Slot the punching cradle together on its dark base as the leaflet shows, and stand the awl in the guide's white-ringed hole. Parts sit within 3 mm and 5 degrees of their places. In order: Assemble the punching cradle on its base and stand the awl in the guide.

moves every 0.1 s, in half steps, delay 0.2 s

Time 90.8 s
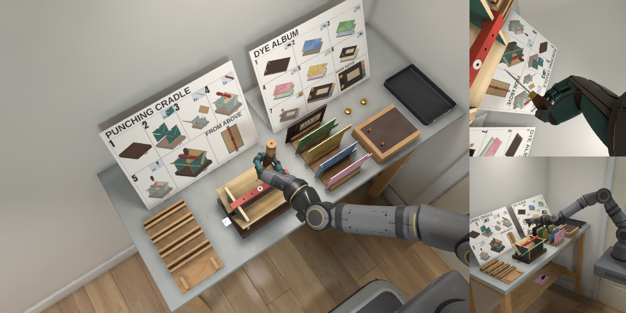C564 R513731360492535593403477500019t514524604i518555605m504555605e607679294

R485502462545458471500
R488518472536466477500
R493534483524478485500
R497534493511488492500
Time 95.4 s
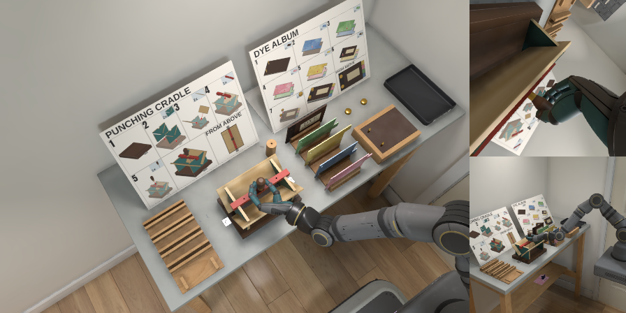C564 R509753353469512594405502469019t512524604i518555605m504555605e602689303

Rt500499500i500502500m500502500
Rt500498500i500503500m500503500
Rt500494500i500505500m500506500
Rt500489500i500510500m500510500
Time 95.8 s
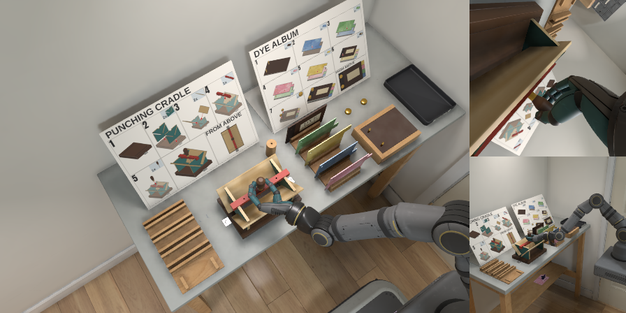C564 R509753353469512594405502468024t512521605i518557605m504558605e602689303

hold
hold
hold
Rt501499500
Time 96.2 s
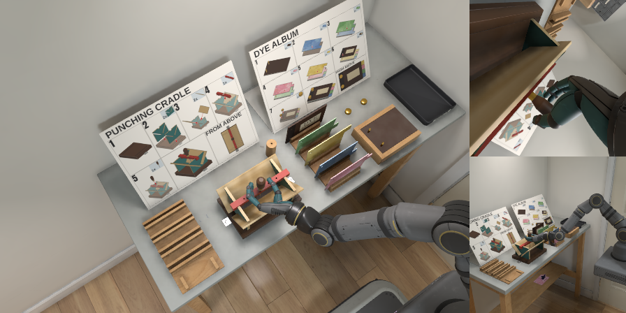C564 R509753353469512594405502468043t512512605i518567605m504567605e602689303

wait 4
R504498497
R508494478
R516484456
R521462437
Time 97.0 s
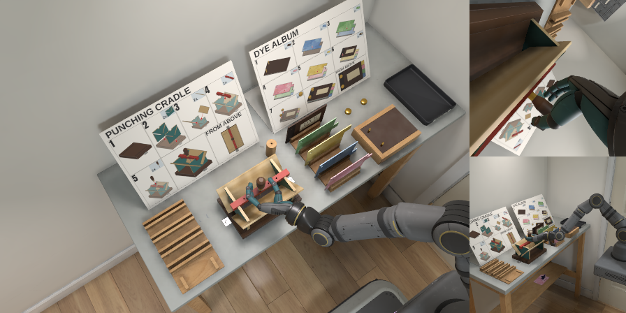C564 R509753353469512594405502469044t513511605i518567605m504568605e603689303

R524438432
R523408437
R520390445
R516394456
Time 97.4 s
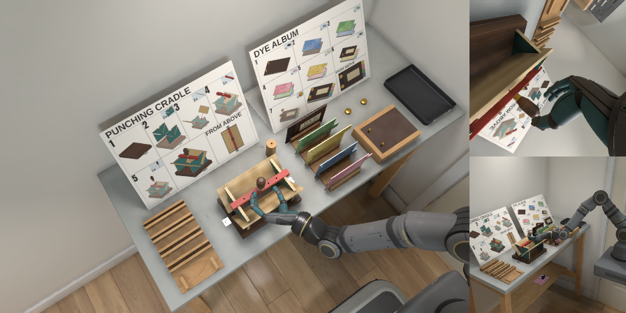C564 R512745342469512594405502468044t513511605i518567605m504568605e606680295

R512412467
R508446480
R504472491
hold
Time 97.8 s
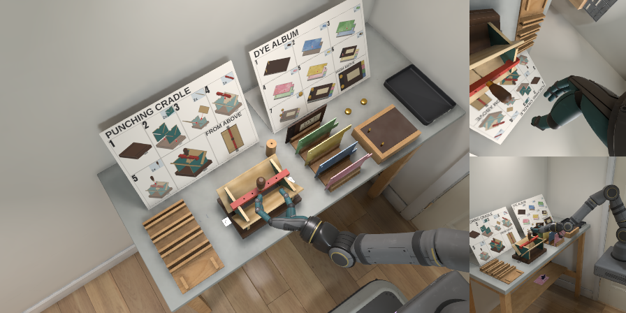C564 R515730336469512594405503468044t513511605i518567605m504568605e613671283

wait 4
R501500504
hold
hold
R501500504
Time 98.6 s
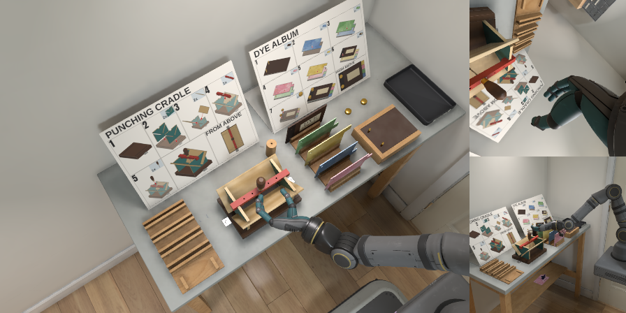C564 R515729335469512594405502468044t513511605i518567605m504568605e613671283

hold
hold
hold
hold
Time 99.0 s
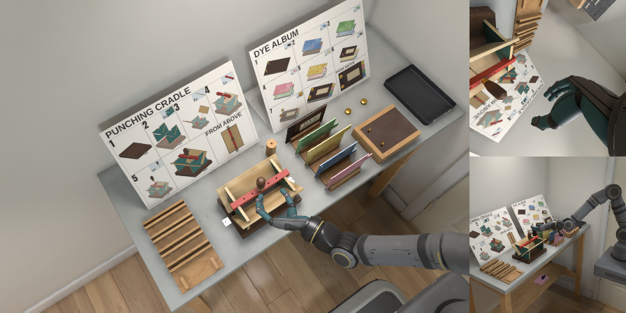C564 R515729336469512594405502468044t513511605i518567605m504568605e613671283

hold
hold
hold
hold
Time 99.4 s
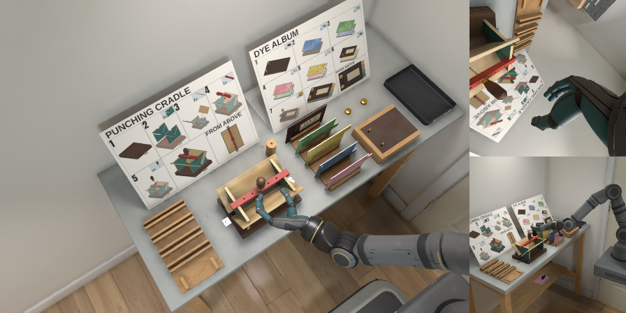C564 R515729336469512594405502468044t513511605i518567605m504568605e613671283

done
